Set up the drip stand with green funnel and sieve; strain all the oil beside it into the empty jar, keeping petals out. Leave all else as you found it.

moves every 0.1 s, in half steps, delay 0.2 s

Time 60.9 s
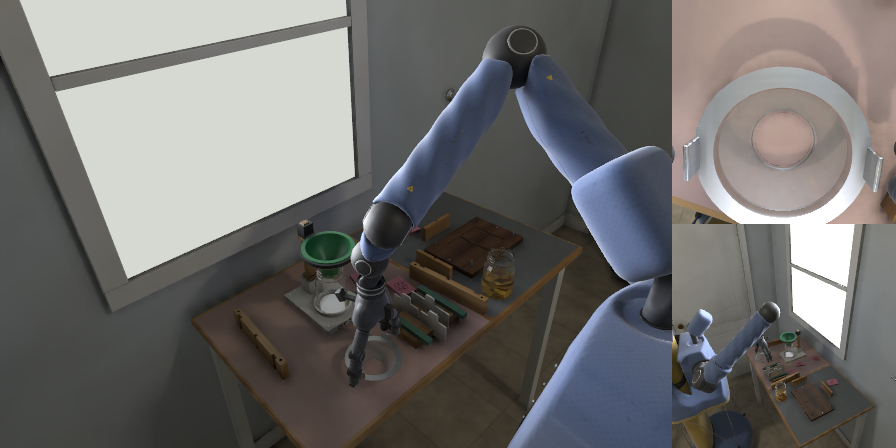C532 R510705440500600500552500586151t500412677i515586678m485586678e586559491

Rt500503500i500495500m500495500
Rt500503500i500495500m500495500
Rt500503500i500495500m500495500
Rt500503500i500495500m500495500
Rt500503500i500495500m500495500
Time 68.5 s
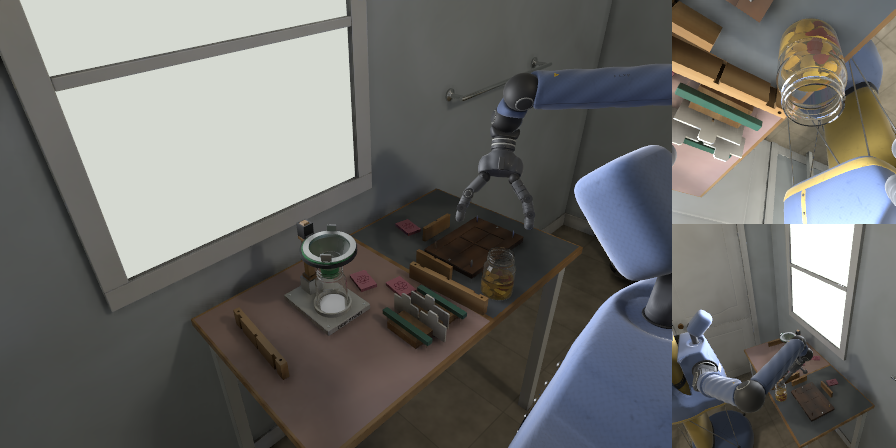C532 R599669513475580445591501460151t500413676i515586678m485585678e721592506

R545550504490536505500
R540554503490534505500
R536554503491532506500
R529552502494530506500
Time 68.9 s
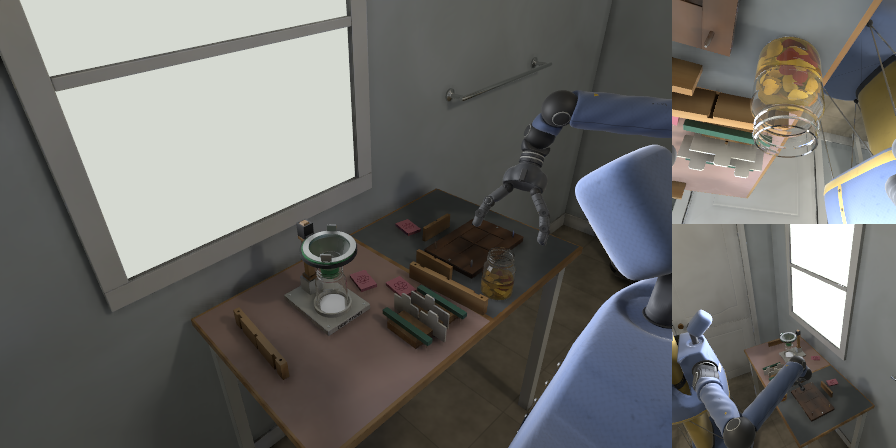C532 R608679515459575448579500439151t500413676i515585678m485585678e742619500

R521540501495522504500
R510518499497510501500
hold
hold
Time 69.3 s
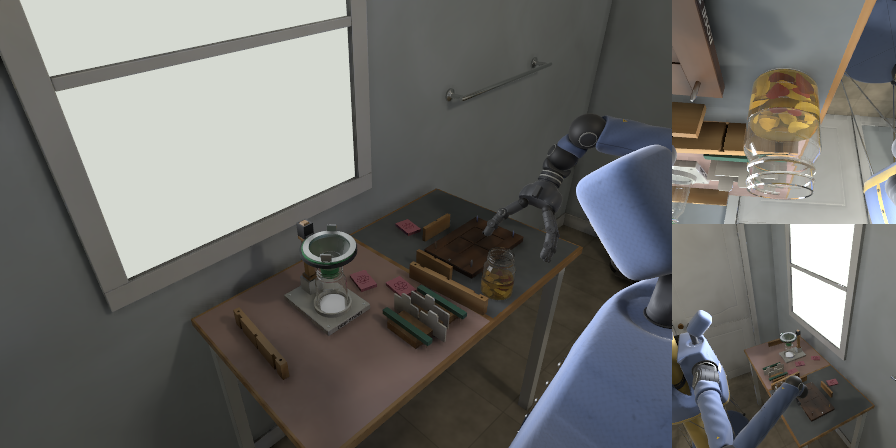C532 R614689516447570453566499425150t500413676i515585678m485585678e752636493

hold
hold
hold
R501498498
hold
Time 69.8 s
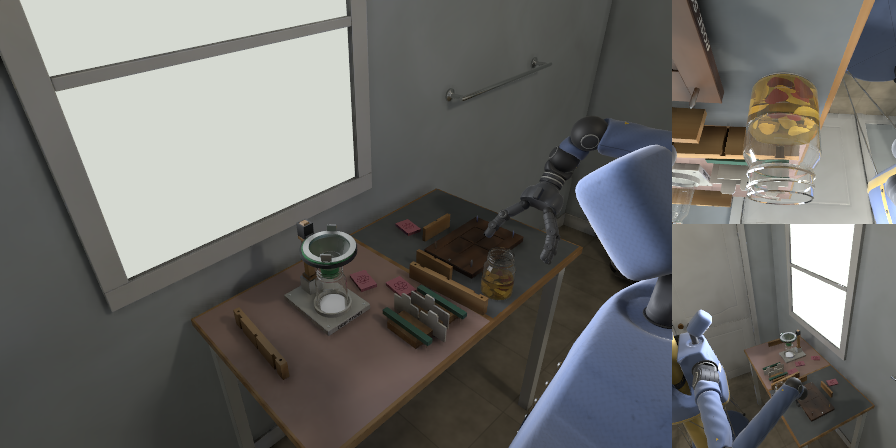C532 R614689516447570453566499425150t500413676i515585678m485585678e752636493

hold
R484504483502500501500t500503500i500498500m500498500
R469514470t500512500i500490500m500489500e500514504
R460524462t500512500i500489500m500489500
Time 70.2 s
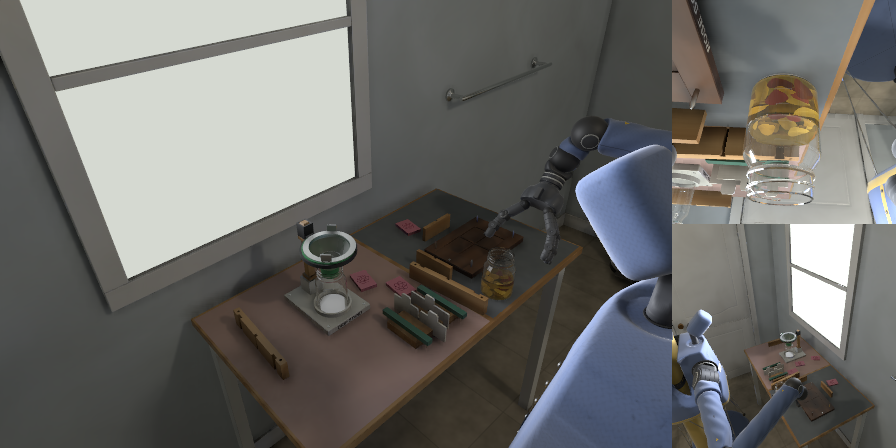C532 R612690514447570453566500425147t500415677i515584678m485584678e752636493

R455534459t500510500i500489500m500489500
R460536462502502501500t500506500i500490500m500490500
R469532470t500505500i500496500m500496500
R477526477t500505500i500496500m500496500e495510504
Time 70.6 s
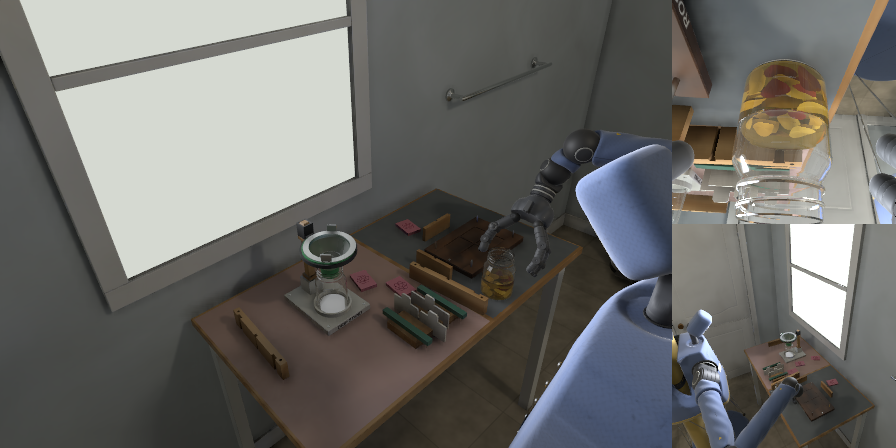C532 R603698506447571454566500425120t500428677i515570679m485569678e750636496

R483518485t500496500i500499500m500499500e495512504
R492508490t500499501i500495500m500495500e500514500
Rt500502500i500498500m500498500e505508496
Rt500505500i500498500m500498500
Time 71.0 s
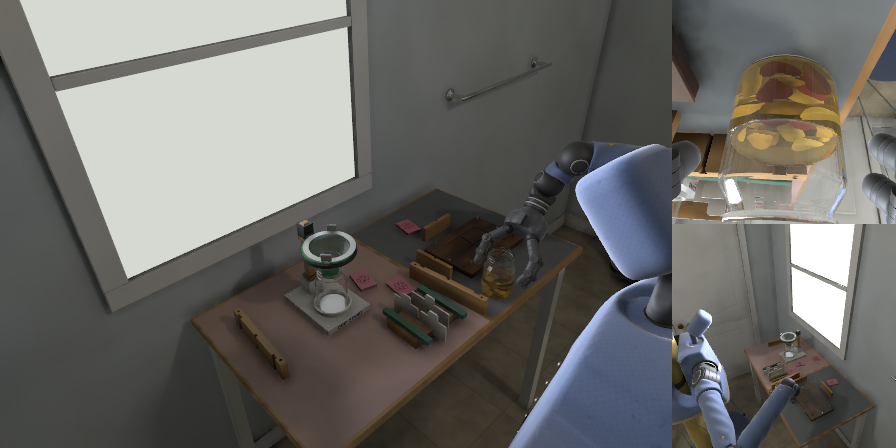C532 R600701504446571454565500424117t500427677i515567678m485566678e749637497

Rt500503499i500500499m500501499
Rt500502500i500498500m500498500
Ri500498500m500497500
Rt500504500i500495500m500495500
Rt500504500m500495500
Rt500504500i500495500m500495500
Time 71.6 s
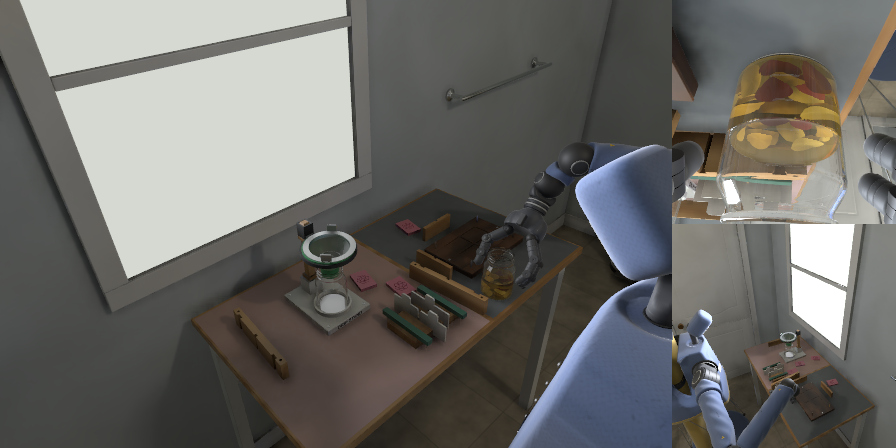C532 R600701504446571454565501424110t500432677i515564678m485564678e749637497

Rt500503500i500495500m500495500
Rt500503500i500495500m500495500
Rt500503500i500495500m500495500
Rt500504500i500495500m500495500
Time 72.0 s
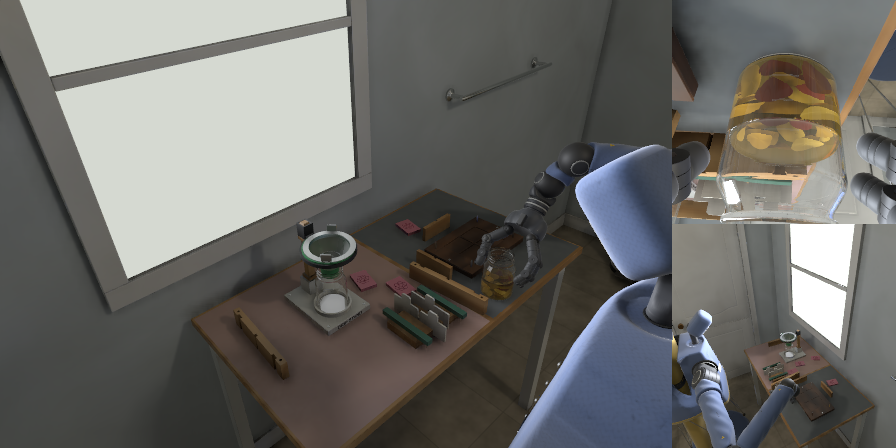C532 R600701504446571454565501424099t500437677i515559678m485558678e749637497

Rt500504500i500495500m500495500
Rt500504500i500495500m500495500
Rt500504500i500495500m500495500
Rt500504500i500495500m500495500
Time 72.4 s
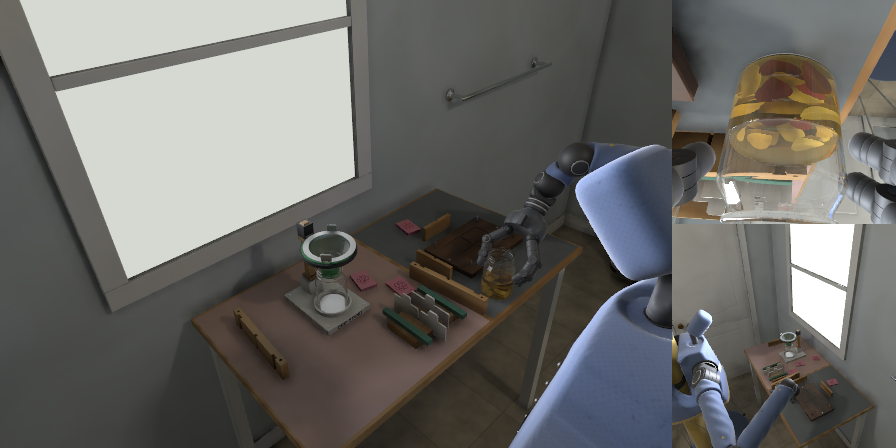C532 R600701504446571454565501424089t500441677i515553678m485552678e749637497

Rt500504500i500495500m500495500
Rt500504500i500495500m500499500
Rt500504500i500501500m500501500
Rt500506500i500496500m500495500
